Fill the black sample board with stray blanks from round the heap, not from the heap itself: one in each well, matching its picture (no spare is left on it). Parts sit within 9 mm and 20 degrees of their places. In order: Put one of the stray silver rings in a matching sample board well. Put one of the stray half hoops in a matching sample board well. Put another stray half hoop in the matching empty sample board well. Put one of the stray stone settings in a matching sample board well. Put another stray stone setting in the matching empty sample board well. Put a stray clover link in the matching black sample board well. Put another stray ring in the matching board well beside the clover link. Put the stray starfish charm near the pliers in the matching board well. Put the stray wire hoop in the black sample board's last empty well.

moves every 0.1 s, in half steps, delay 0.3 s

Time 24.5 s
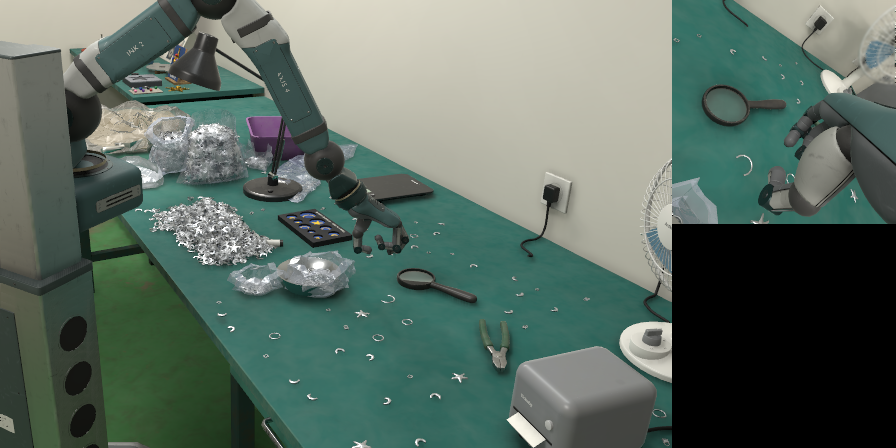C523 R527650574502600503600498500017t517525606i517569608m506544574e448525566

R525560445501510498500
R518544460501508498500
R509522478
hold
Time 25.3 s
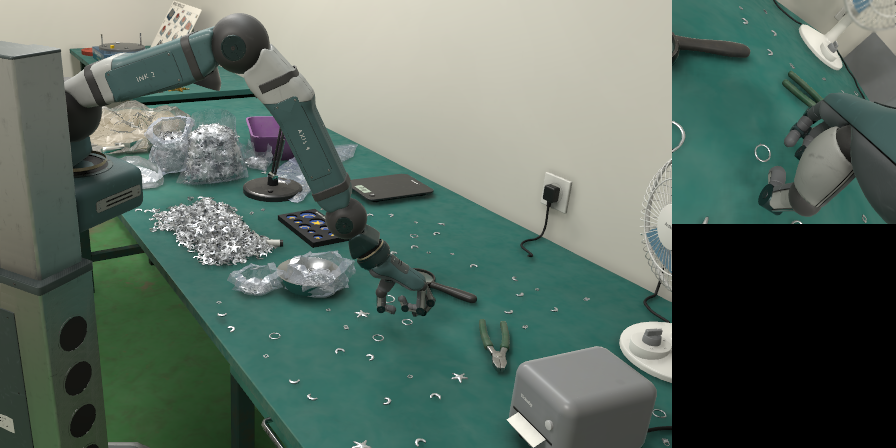C523 R538669552503600504599497484017t517525606i517569608m506544574e459544556

R512512514500496500500
R514522515
R511528512500498500500
R504528507
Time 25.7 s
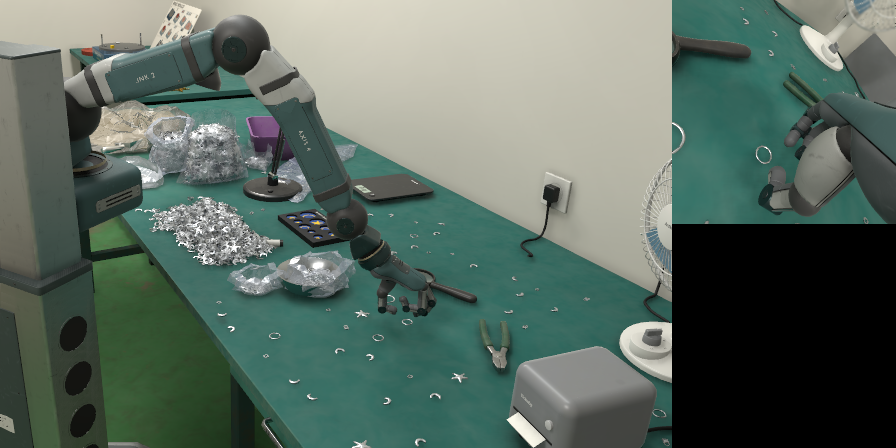C523 R539670553503600504599497485017t517525606i517569608m506544574e460544556

R501520502
R500512500
hold
Rt500500501
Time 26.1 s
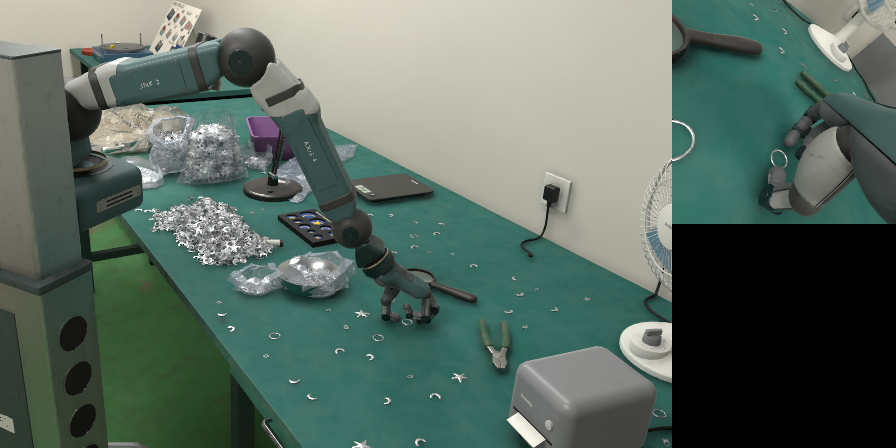C523 R541675555503600504599497487017t517525606i517569608m506544574e462550557

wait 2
R500506500
R500504500t500504501i500495500
hold
Ri501495500
Rt501503500i501495500
Ri501495500
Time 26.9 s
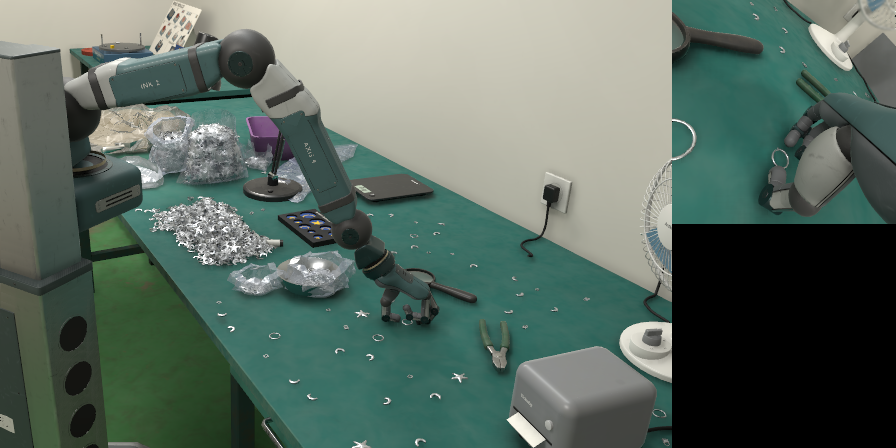C523 R541675555503600504599497487016t517525606i517568608m506544574e462550557

Rt500503500i500495500
Rt500503501i500495500
Rt500501500i500499499
Rt501503499i501497498m500500497
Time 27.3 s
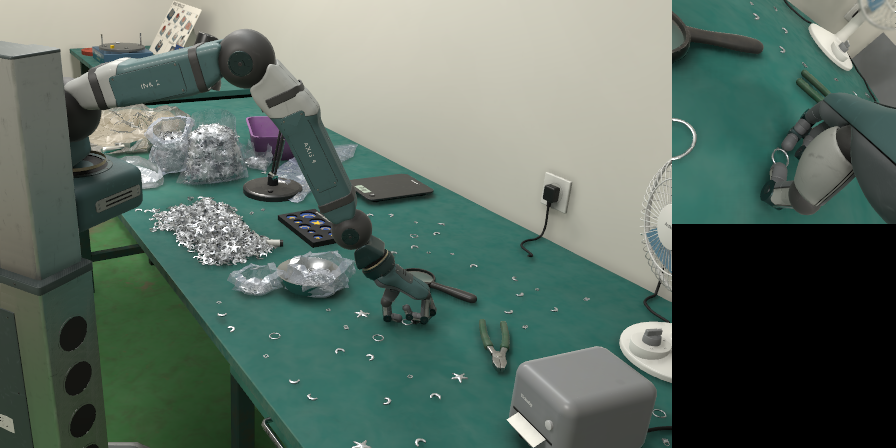C523 R541675555503600504599497487009t517529606i518561608m506544574e462550557

hold
R500504500i501495498m500500497
Rt500502499m500500497
hold
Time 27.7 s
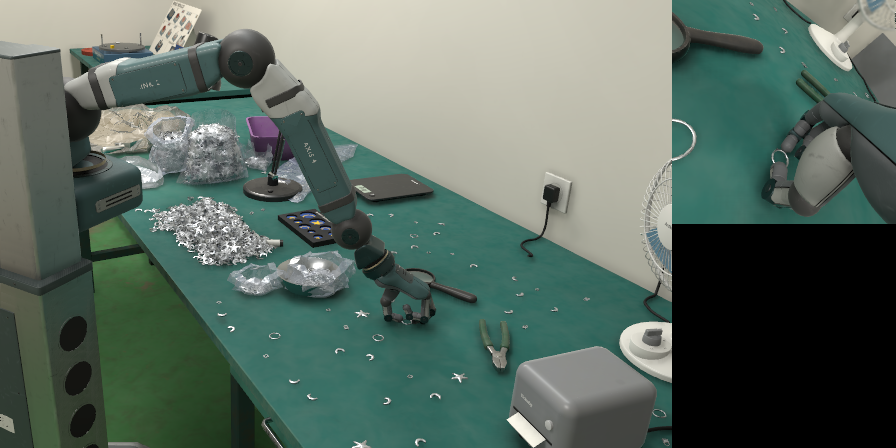C523 R541675555503600504599497487007t517530606i518561608m506544573e462550557

Rm500500497
hold
Rm500500497
R500502500t500501499i500495498
R500500500m500501498
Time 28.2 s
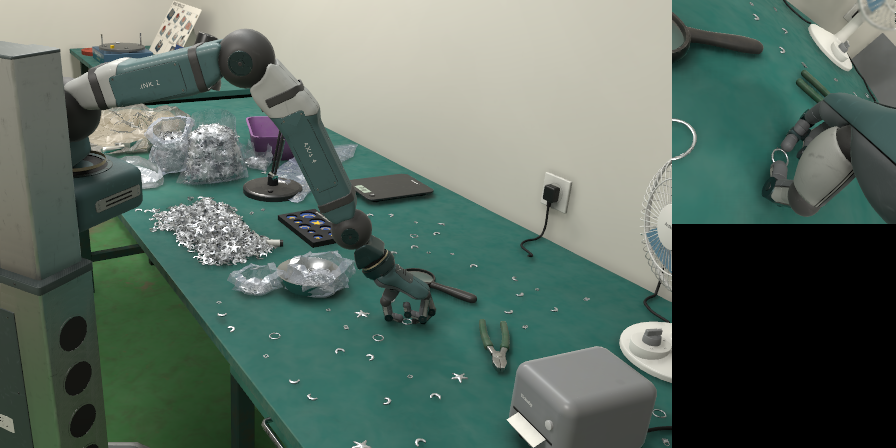C523 R541675555503600504599497487007t518531606i518561608m506544568e462550557

R500498500i501496498m500501500
R500496500m500500501
R500488500i501496499
R499480502
R497466510500498500500m500500501
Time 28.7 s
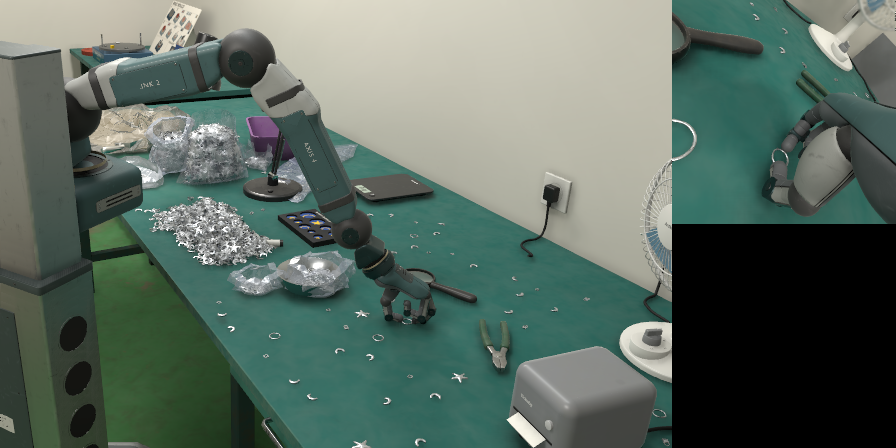C523 R541675555503600504599497487007t518530606i518561608m506544565e462550557

R493454523500496500500
R487444550500490500500
R482440576499486502500
R479442592499484502500
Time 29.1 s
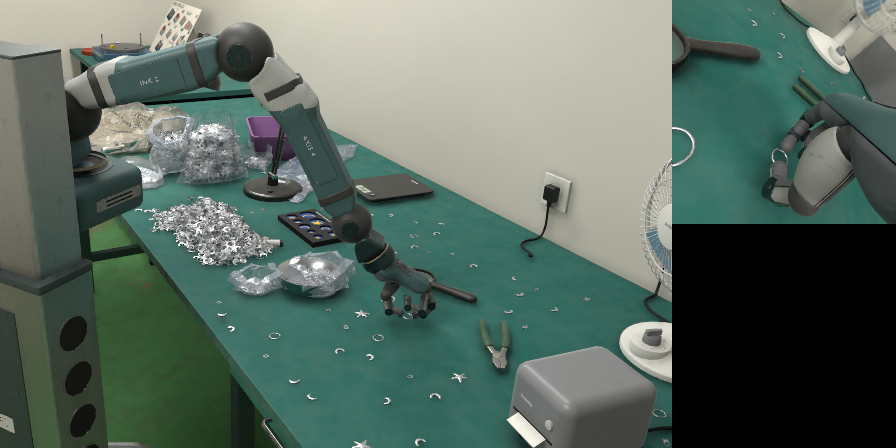C523 R541672556503600504599497487007t518531606i518561609m506544567e461546558

R477448598499482502500
R474460603499482502500
R474470607502480501500
R473484611500480500500
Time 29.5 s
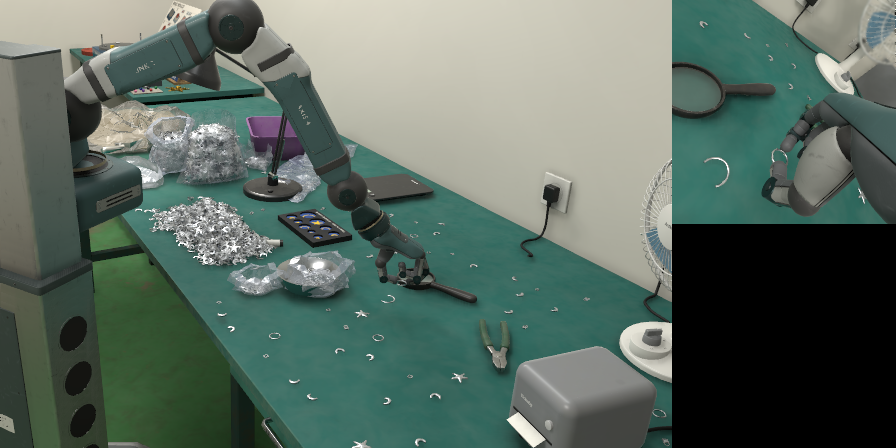C523 R537659570503600504600497496007t518531606i518561609m506544567e456535565

R473494613499480502500
R473500613501480502500
R474500615500480500500
R472500615500478500500
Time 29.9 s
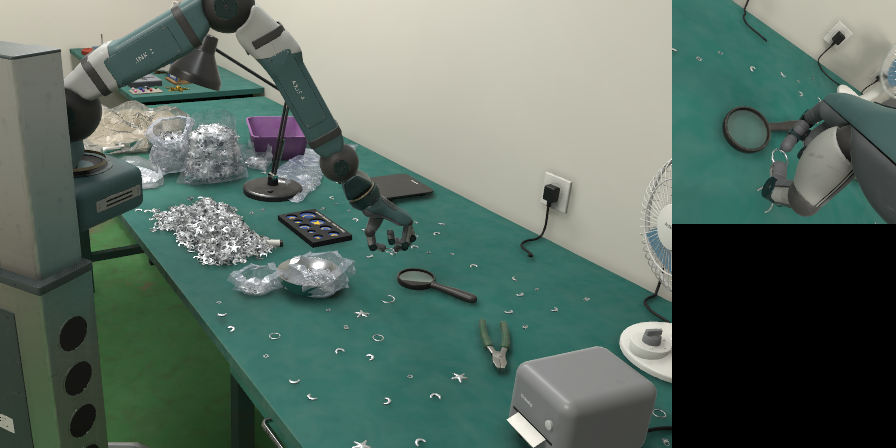C523 R532652591502600504599498511007t518531606i518561609m506544567e451529574

R472500615500478500500
R471502612499480502500
R471502612501480502500
R468502614502480501500
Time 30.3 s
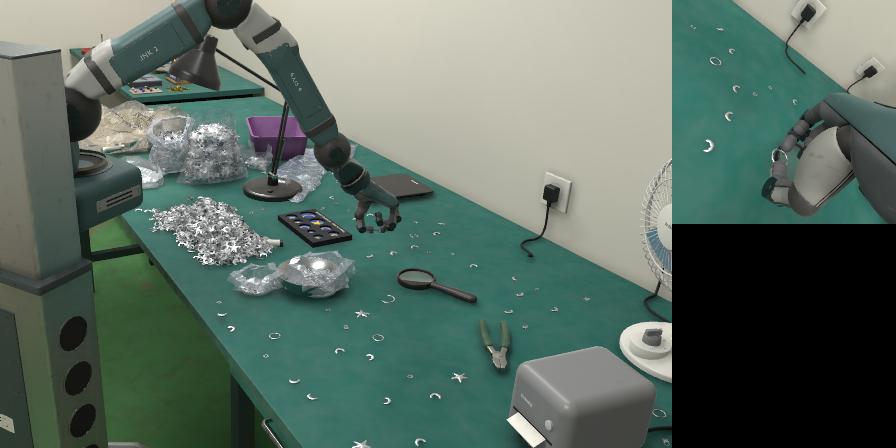C523 R526652615500600504597499526007t518531606i518561609m506544567e449530585

R465506611500480500500
R454522599500480500500
R441536585500482500500
R429552569502484501500
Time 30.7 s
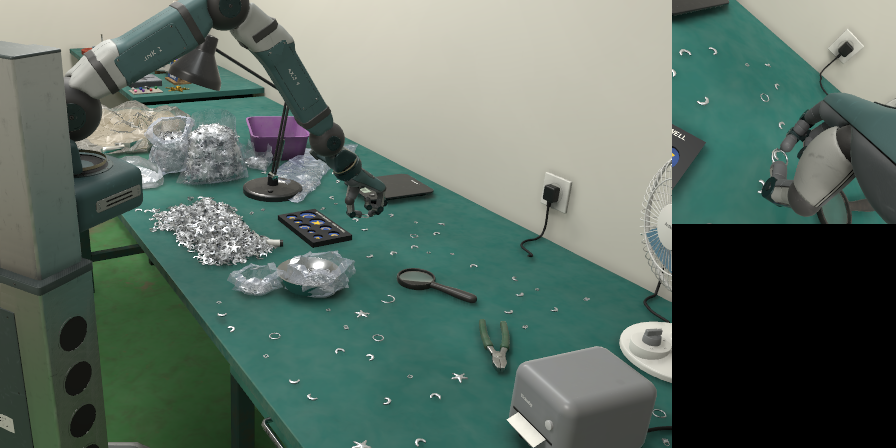C523 R521652638499600504592499540007t518531606i518561609m506544567e446532596

R428558554502486501500
R437552538500488500500
R454538528500492500500
R475520515
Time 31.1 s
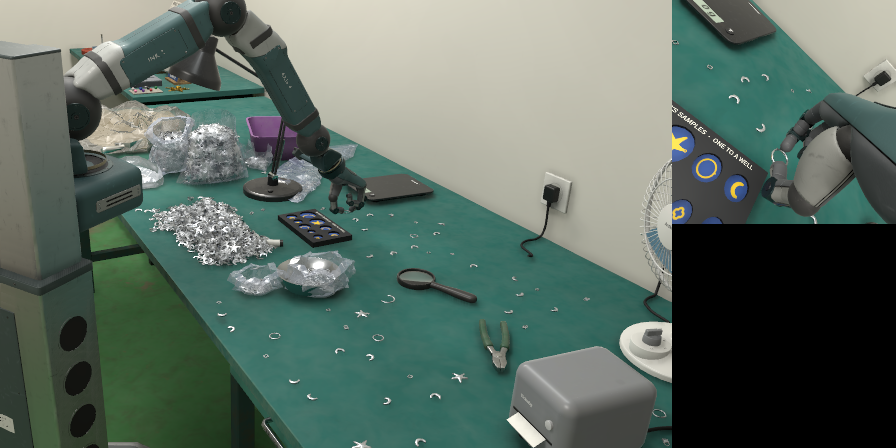C523 R509659656498600503585500552007t518531606i518561609m506544567e443537606

hold
R498500501500500500500
hold
hold
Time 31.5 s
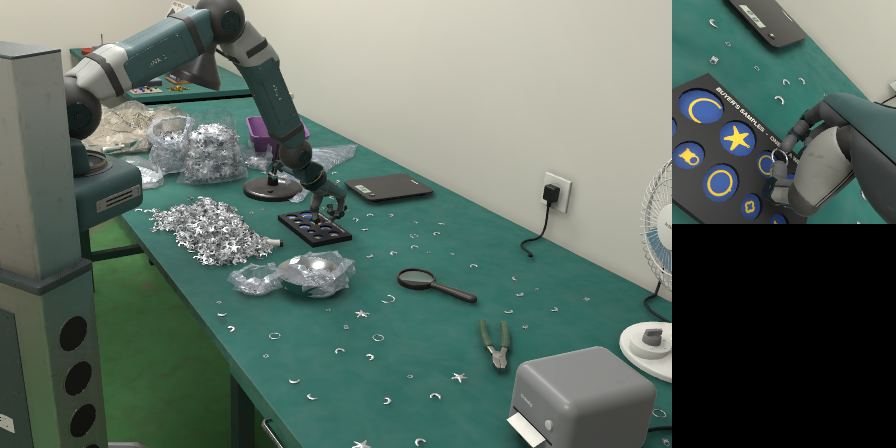C523 R499668661498600503582500557007t518531606i518561609m506544567e442541611

hold
R500508500
R498516499
R498518499
R500514500
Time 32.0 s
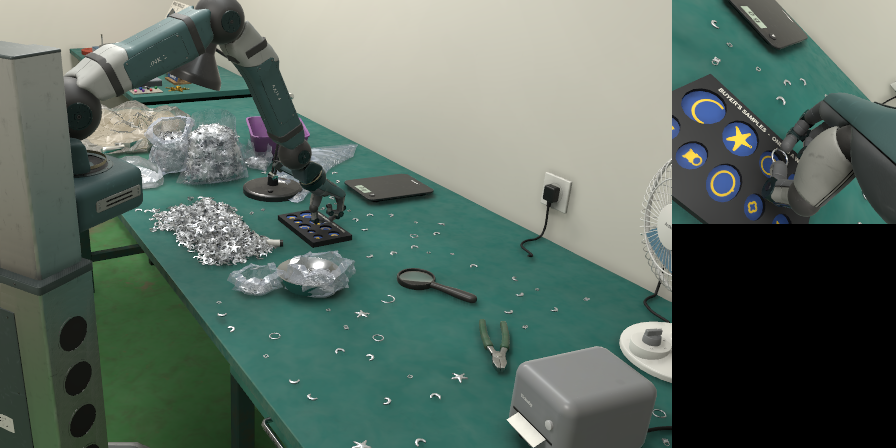C523 R499668662498600504582500557007t518531606i518561609m506544567e442541611

R500508500500500500500
Rt499500499i500497498
Rt499500500i500499500
Rt500499500i500501500
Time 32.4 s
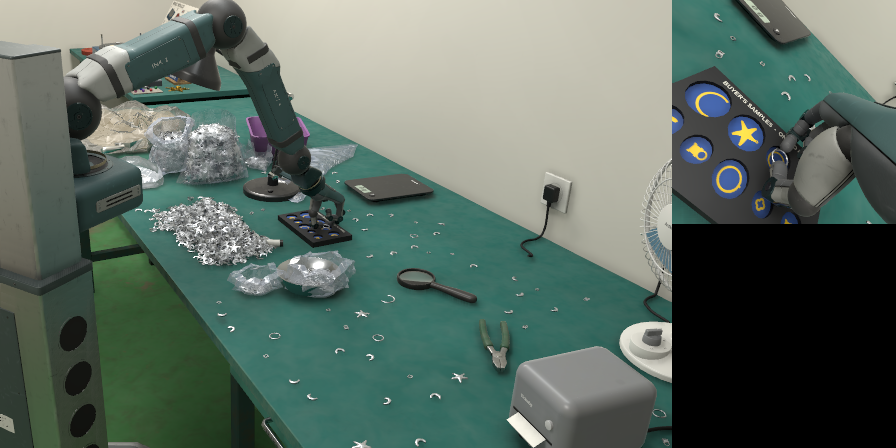C523 R499671661498600504582500557007t518531606i518561609m506544567e443543612

Rt500497500i500504500
Rt500496501
Rt501499500
Ri500502500
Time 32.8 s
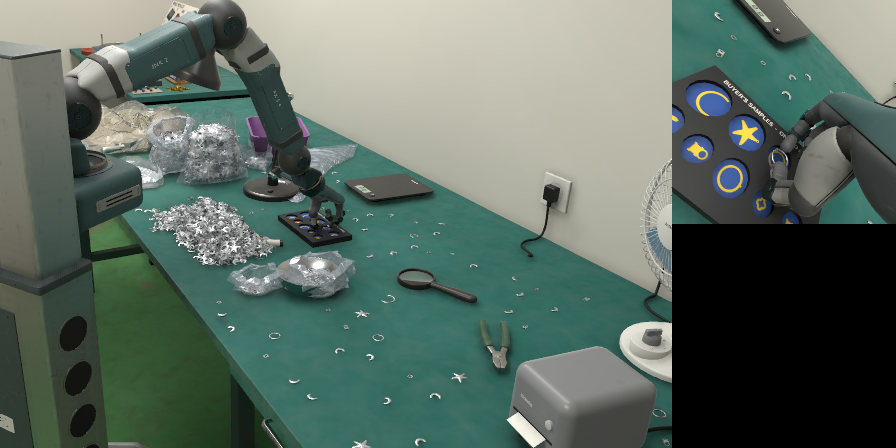C523 R499672661498600504582500557007t517530606i518561609m506544567e443544612

Rt500501499
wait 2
R500494500
R502486499
R514478489499500498500i499501500m500500502
R529472479497500497500m500499504
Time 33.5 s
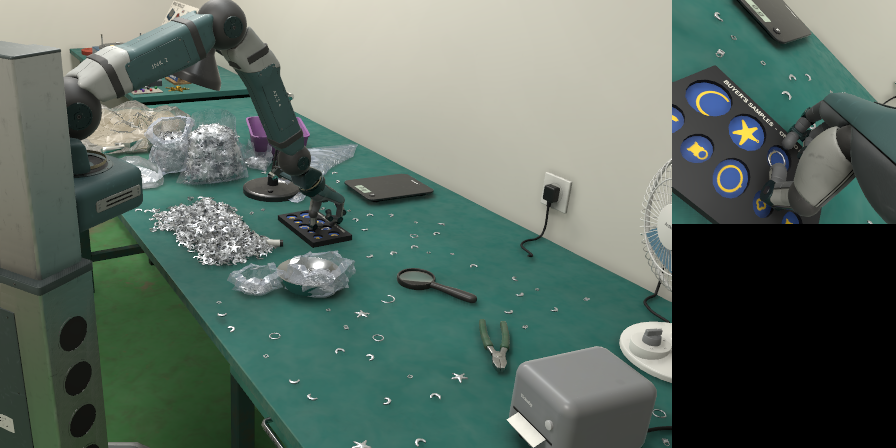C523 R499672661498600504582500557012t517528606i518565608m506544567e443544612

R551472463495500494500m500499505
R567476449494502492500t500498500i500502499m500500504
R578484442492502491500
R583490439490502491500m500500502
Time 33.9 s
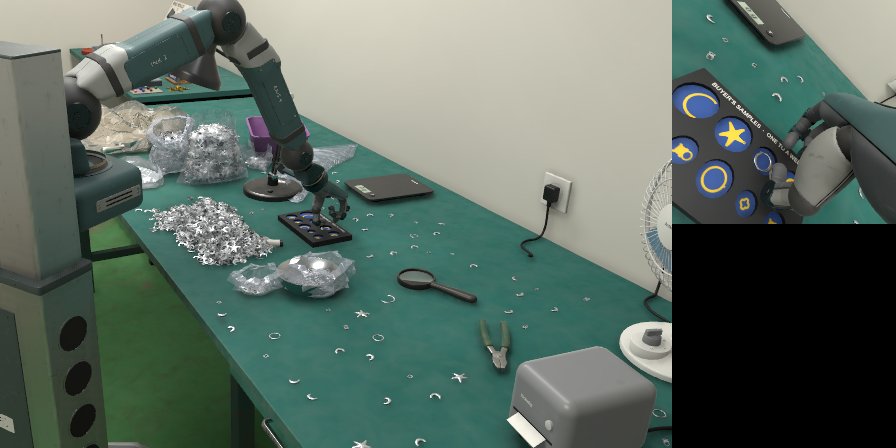C523 R502667659499600503582499557012t517528606i517566608m506544569e443541610

R583498437490500491500m500500501
R584506435490500491500
R581514439492500491500
R575522443492500493500
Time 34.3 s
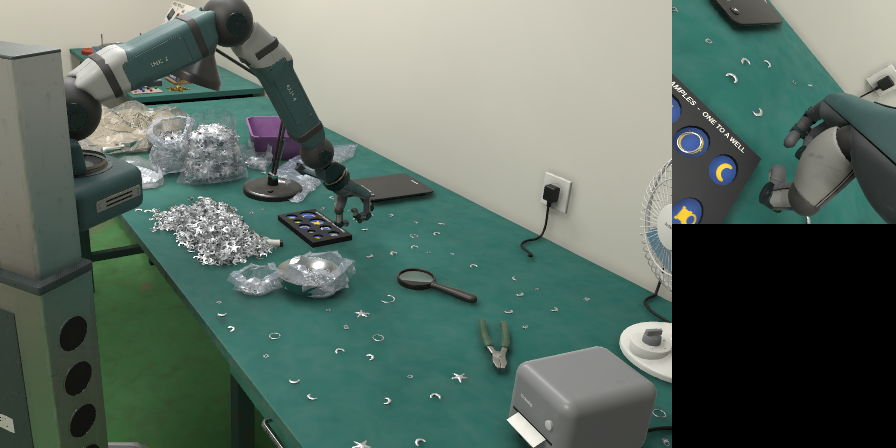C523 R517664648505600497582498557015t517526606i517568607m506543573e448541603

R560522453492498493500
R544518465492496493500
R522510482
hold
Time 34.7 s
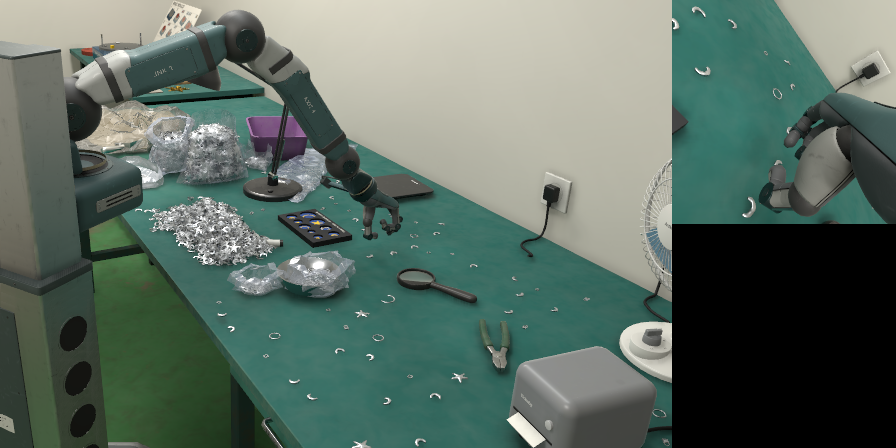C523 R532666637510599491582497557015t517526606i517568607m506543574e454548597

R502500499501500498500
R501500498
hold
R499500502
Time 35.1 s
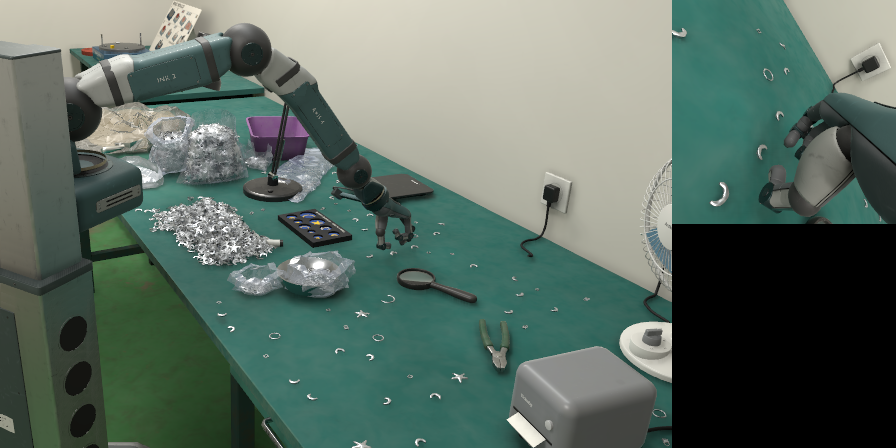C523 R540669631513598487581497558015t517526606i517568607m506543574e457553595

R500506508504504501500
R500514515505506504500
R500522513507508506500
R500526508507508504500
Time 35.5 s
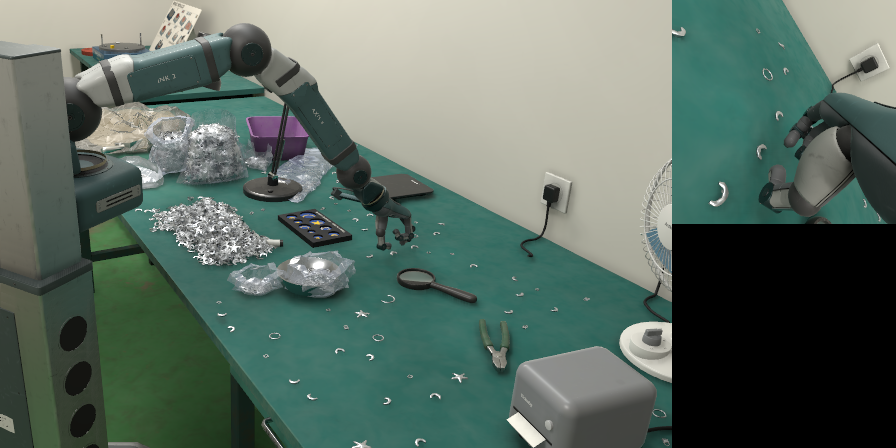C523 R540669631513598487581496558015t517526606i517568607m506543574e457553595

R500524506
R498518501502502501500
R500508500
R500504500
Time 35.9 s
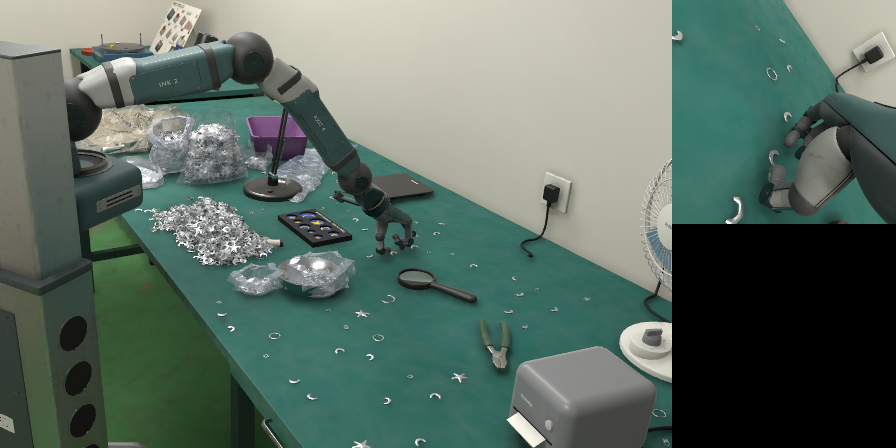C523 R540674633510599491585496553015t517526606i517568607m506543574e458557596

Rt500499501
Rt500504501i500496501
hold
Ri500495500
Rt501503500i501495500
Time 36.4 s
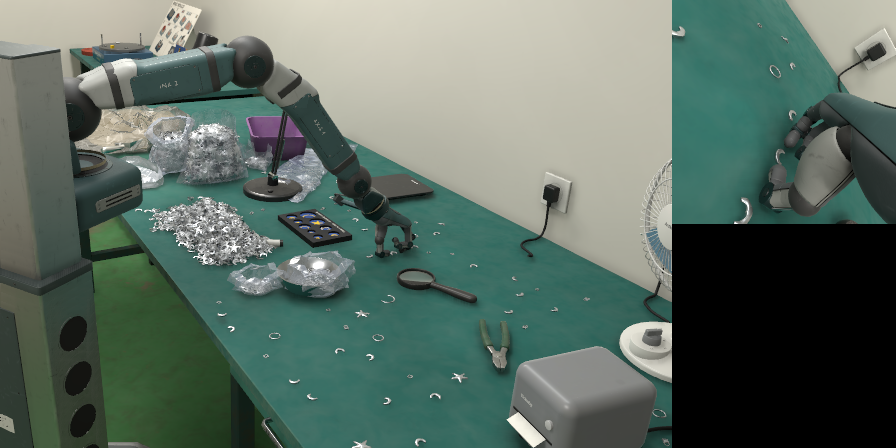C523 R540675634510599492585496553015t517526606i517568607m506543574e458559596

Ri501495500
Rt500502500i500495500
Rt500502500i500495500
Ri500498500
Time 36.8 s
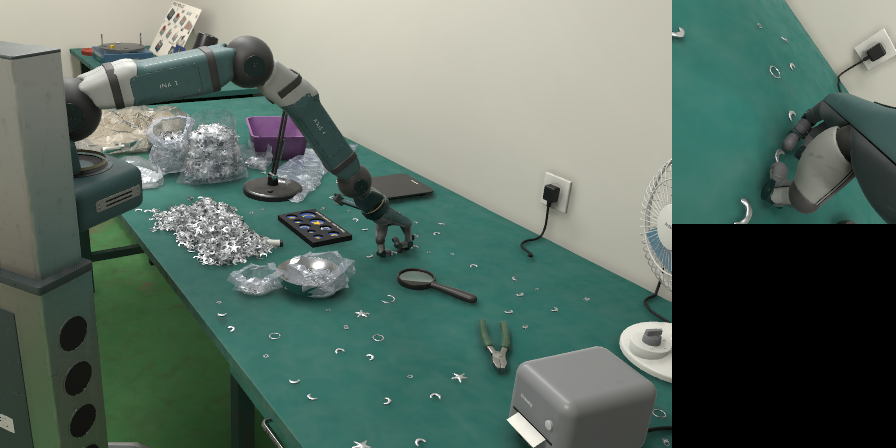C523 R540675634510599492585496553008t517530606i518563608m506543574e458559596

Rt500501499i500499499
Rt500502498i500497498m500500497
Rt500502499
Rt501503499i501496499m500500497
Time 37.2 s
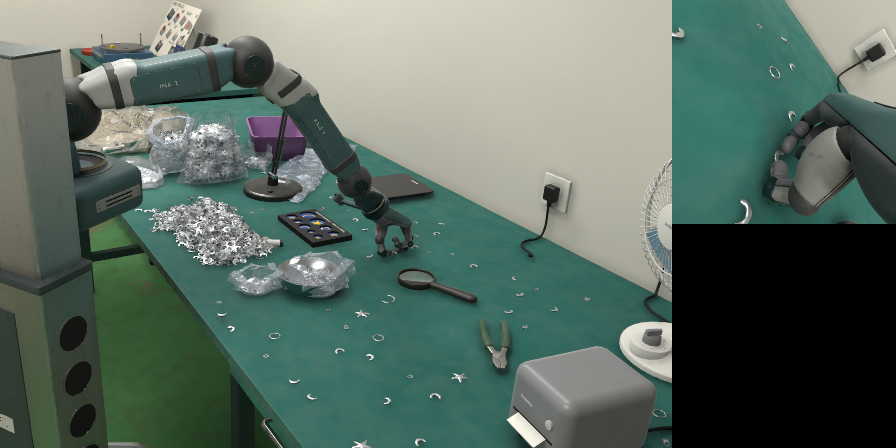C523 R540675634510599492585496553005t517531606i518559608m506543574e458559596

Rm500500497
hold
Rt500502499m500500497
hold
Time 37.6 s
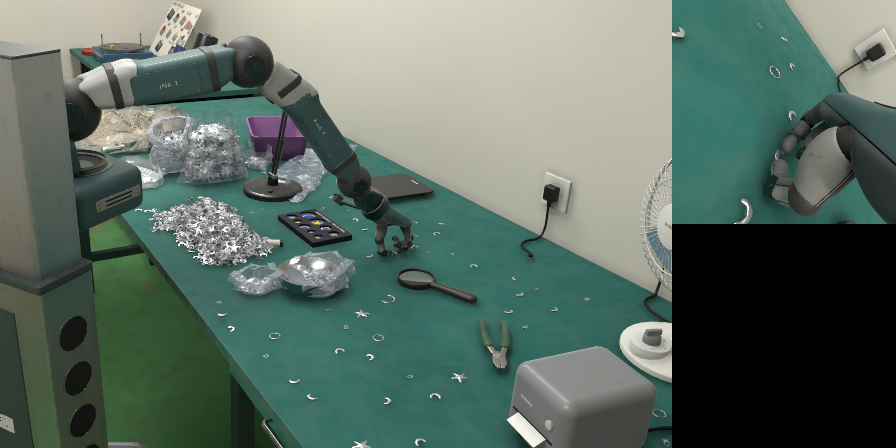C523 R540675634510599492585496553004t518532606i518560608m506543571e458559596

R498504499m500500497
R498502499
R500500500
hold
R500498500
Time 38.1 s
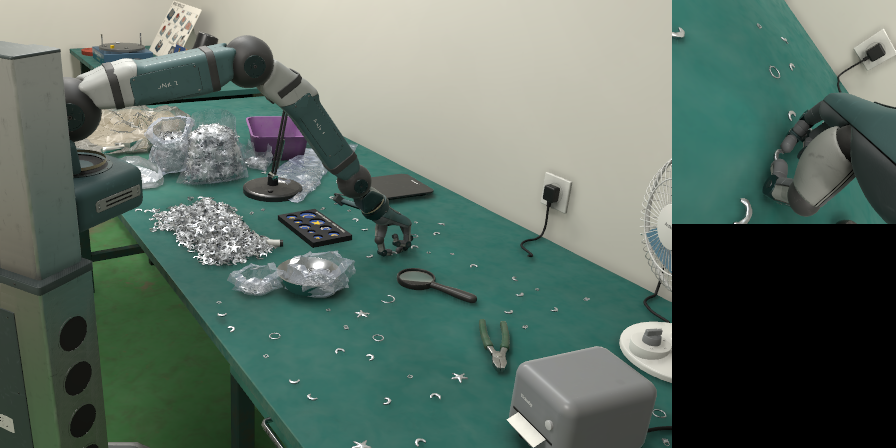C523 R540675634510599492585496553004t518532606i519560608m506544566e458558596

R500496500
R500490500
R498482499
R491468502503504503500
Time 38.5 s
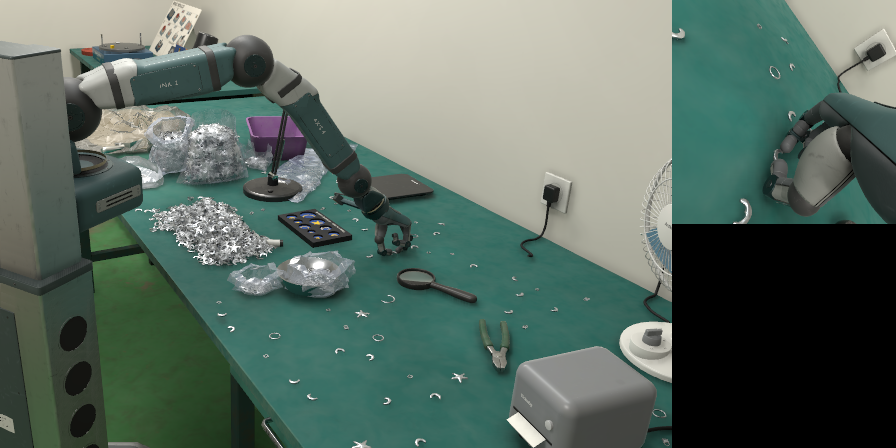C523 R540675634510599492585496553004t518532606i519559608m506544566e458558596

R481458509507508506500
R455460524512510508500
R427468537514510508500
R412482545516510511500
